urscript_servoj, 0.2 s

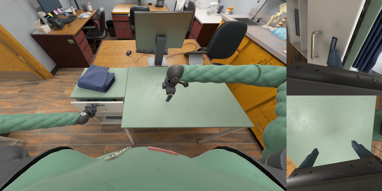R joints 76 54 -94 136 65 -85 -7, 540 -164 973, 14 0 -99, -99 -1 -14, 108. L joints 55 75 -112 121 -28 -50 24, 562 437 745, 81 0 -58, 58 0 81, 0. Torso joints 766. Base. Head 0 54. Camera 132 2 1515, 58 0 -82, 0 -100 0
servoj([1.3290, 0.9356, -1.6353, 2.3739, 1.1364, -1.4771, -0.1136]) # right
rq_move(5) # right
servoj([0.9529, 1.3118, -1.9489, 2.1060, -0.4813, -0.8782, 0.4275]) # left
rq_move(255) # left
set_torso([0.766])
set_base([0.000, 0.000, 0.0000])
set_head([-0.0016, 0.9486])

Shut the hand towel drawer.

servoj([0.9768, 1.2957, -1.9515, 2.0833, -0.4719, -0.8708, 0.4295]) # left
set_base([0.000, 0.000, 0.0001])
